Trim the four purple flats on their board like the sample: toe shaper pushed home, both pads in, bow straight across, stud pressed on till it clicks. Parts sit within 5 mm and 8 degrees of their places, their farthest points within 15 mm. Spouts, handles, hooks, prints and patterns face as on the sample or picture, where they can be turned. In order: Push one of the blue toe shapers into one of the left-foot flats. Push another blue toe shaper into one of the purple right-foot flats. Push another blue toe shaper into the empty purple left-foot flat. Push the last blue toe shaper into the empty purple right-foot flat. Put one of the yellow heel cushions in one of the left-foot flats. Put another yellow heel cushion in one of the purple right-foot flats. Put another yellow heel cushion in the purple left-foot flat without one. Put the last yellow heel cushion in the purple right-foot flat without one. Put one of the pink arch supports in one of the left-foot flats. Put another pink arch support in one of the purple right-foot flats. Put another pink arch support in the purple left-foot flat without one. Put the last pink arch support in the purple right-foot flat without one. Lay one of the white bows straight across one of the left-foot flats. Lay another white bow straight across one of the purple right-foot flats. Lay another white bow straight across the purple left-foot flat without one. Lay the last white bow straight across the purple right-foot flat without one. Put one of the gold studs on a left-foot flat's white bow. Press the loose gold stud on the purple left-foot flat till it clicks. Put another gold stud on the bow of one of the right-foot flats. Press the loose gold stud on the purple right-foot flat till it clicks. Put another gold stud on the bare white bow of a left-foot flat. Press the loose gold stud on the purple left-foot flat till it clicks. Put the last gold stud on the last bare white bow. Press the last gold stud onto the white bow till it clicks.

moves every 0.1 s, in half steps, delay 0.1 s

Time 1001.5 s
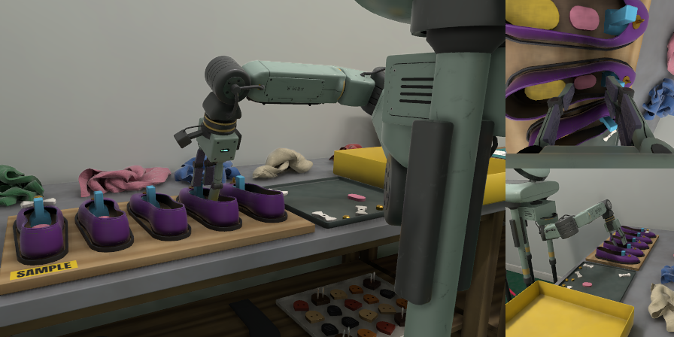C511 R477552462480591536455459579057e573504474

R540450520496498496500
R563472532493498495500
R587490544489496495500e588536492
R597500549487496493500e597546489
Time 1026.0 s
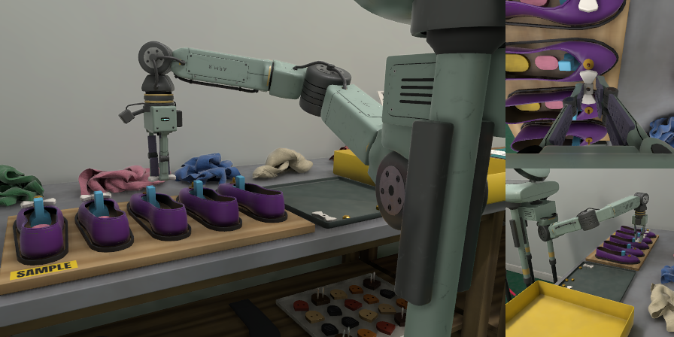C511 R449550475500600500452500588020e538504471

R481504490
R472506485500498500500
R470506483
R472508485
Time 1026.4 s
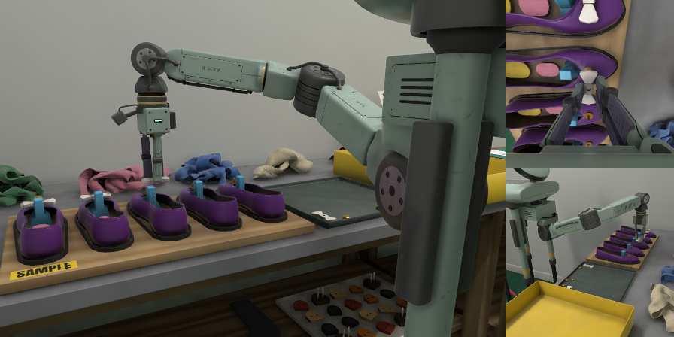C511 R445551473500600500451500587020e534504469

R479512488
R489516495
R496518498
R500518500
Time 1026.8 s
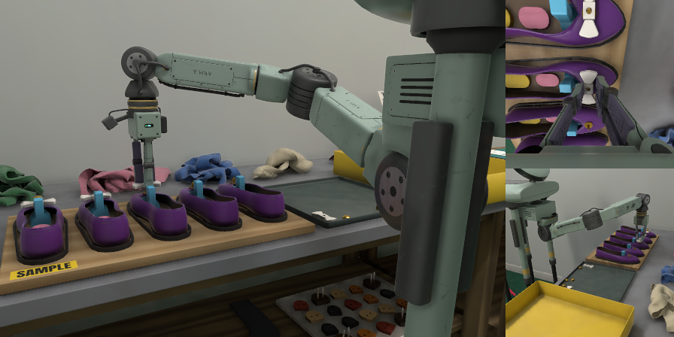C511 R442554471500600500451500587020e531506469

R500516500
hold
hold
hold
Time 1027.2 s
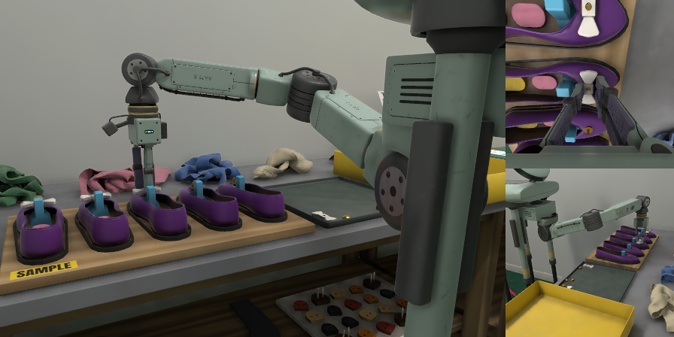C511 R442556471500600500451500587020e531507469

R500500500500500500510
R500500500500500500506
R500500502
hold
R500498500
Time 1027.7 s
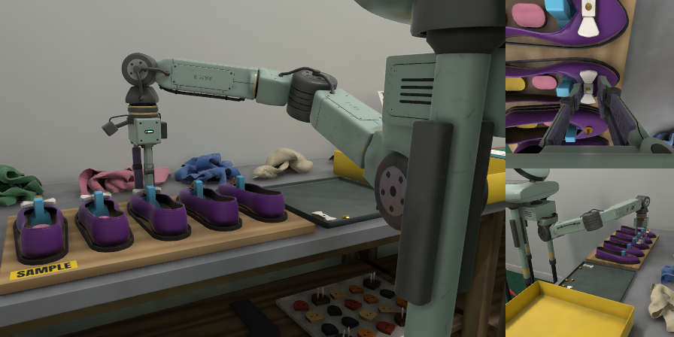C511 R442556471500600500451500587026e531507469

R500484500
R502468500500500500506
R514458503
R533460507500498500500
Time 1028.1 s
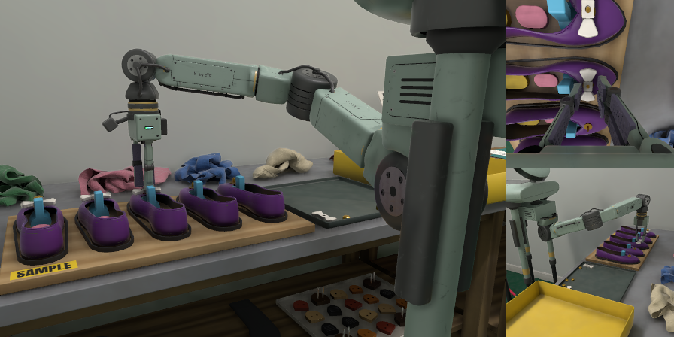C511 R442551471500600500451500587029e532504469

R564474514
R590488520500496500500
R607498522500494500500
R613500523498494498500
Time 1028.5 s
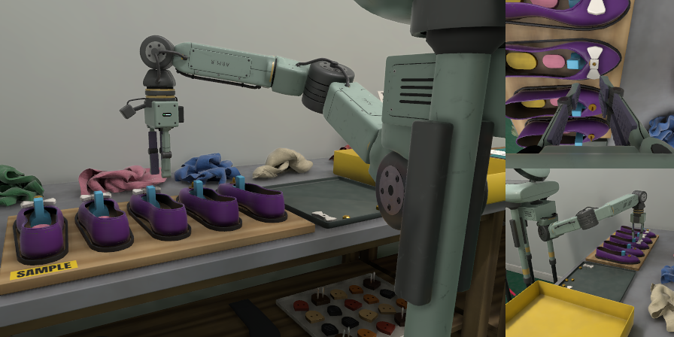C511 R456547474499600501449499586032e548502472

R613502523498494498500
R615502525498494498500
R615502523500494498500
R613500523500494498500
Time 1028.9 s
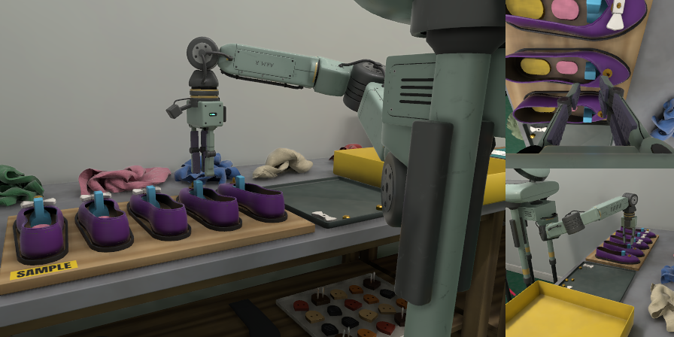C511 R479547479499600500445500584032e571503473

R615502523500494498500
R615504523498494498500
R615506523498494500500
R611506524500494500500
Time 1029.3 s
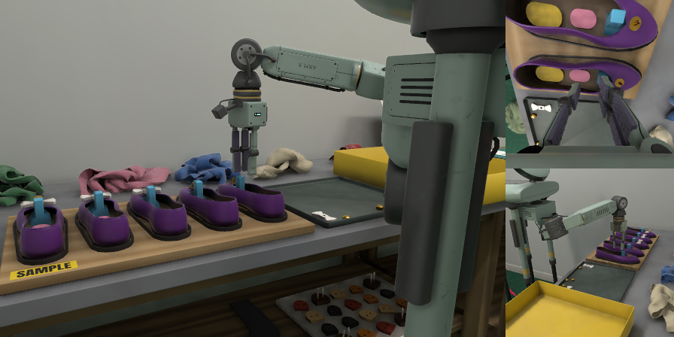C511 R503547484500600500442500581032e593506469

R613508525500494498500
R613510523e590504453
R611512524498496498500e587494444
R613512523500494498500e581500442
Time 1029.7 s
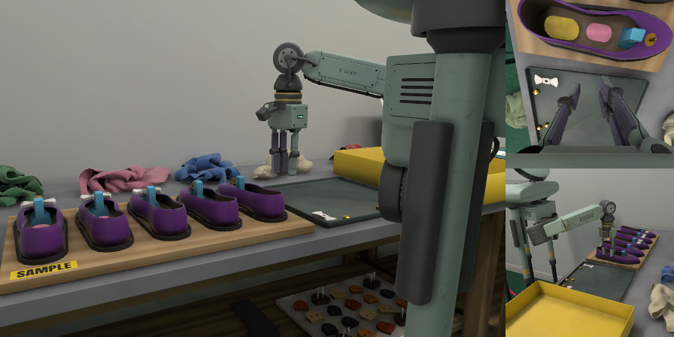C511 R526549489500600500439499579032e612508460

R615512523500494498500e577512443
R615512523500494500500e570496433
R609510522500494500500e562494434
R613510523500494498500e556506438
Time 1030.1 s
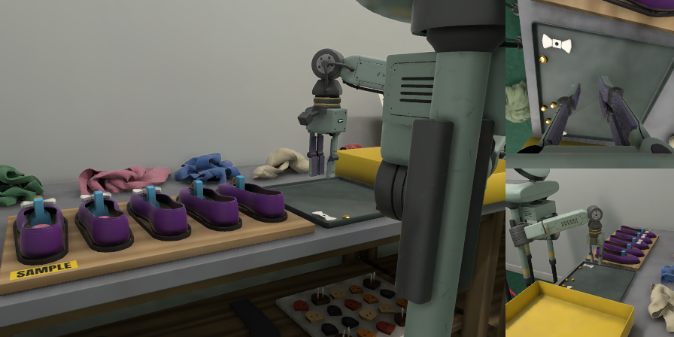C511 R549552493499600500436500577032e627509447

R613512525500494498500e551518445
R611512524500494498500e543498440
R611510522e537492440
R607510522500496500500e532506451
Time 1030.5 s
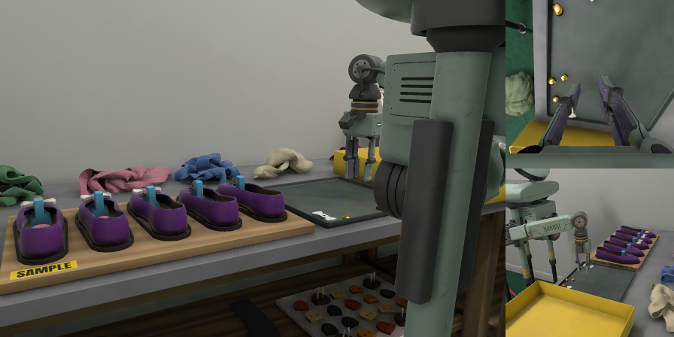C511 R572554498500600500432500574032e636510435

R595520523500496500500e527522465
R570528519500496500500e518522478
R544532516
R523530512
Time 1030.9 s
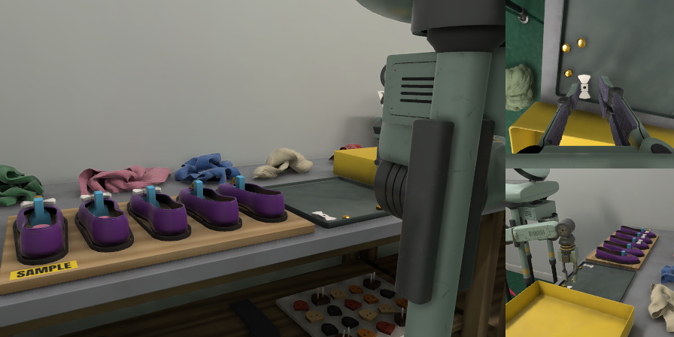C511 R590558502499600500431500572032e641514429

R509520507
hold
R500500500
hold
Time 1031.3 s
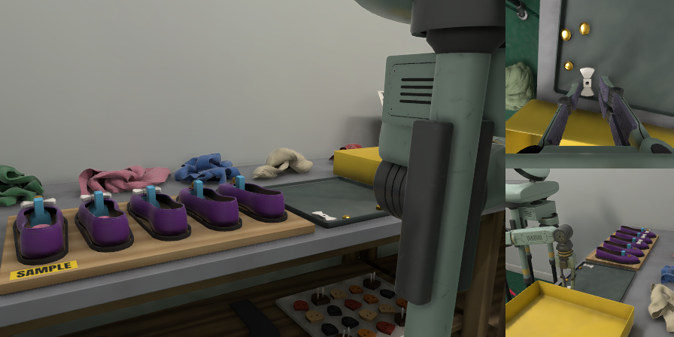C511 R592562503500600500431500572032e641515429

hold
R502512500
R504522498
R502530498
R500528500
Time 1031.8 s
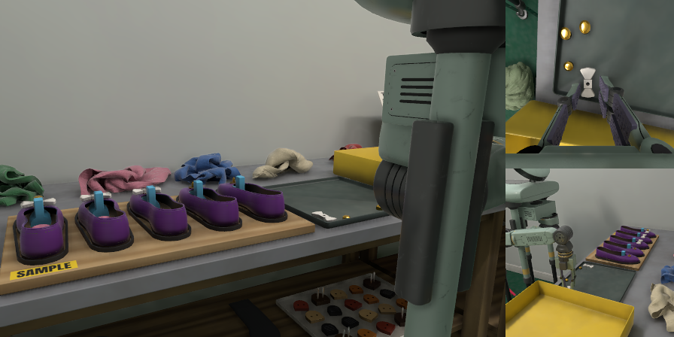C511 R592565503500600500431500572032e642517429

R500522500
R500514500500502500485
R500508500
hold
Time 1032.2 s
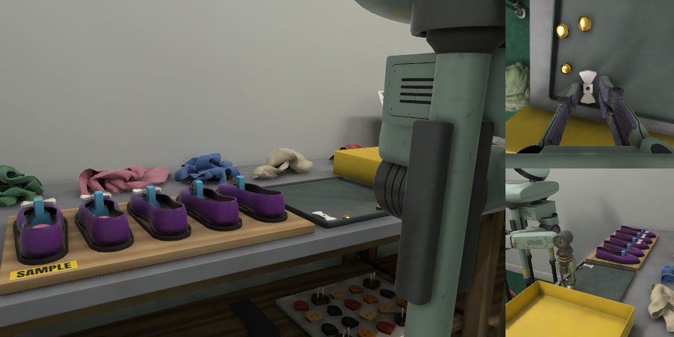C511 R592569503500600500431500572029e642519429

R500502500
hold
hold
R500486500500500500496
R498470500
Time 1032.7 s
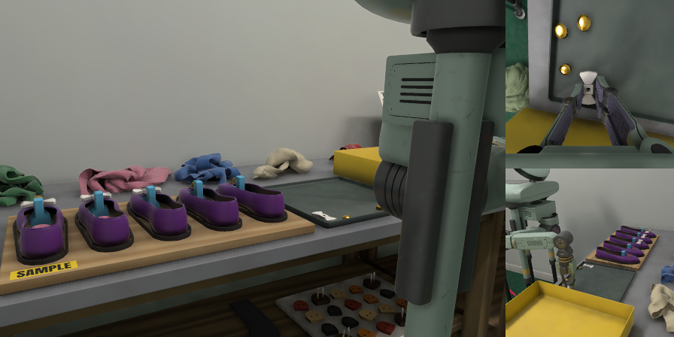C511 R592569503500600500431500573020e642519429

R484460498
R463462495500502498500
R435470492500504498500
R411478488500504500500
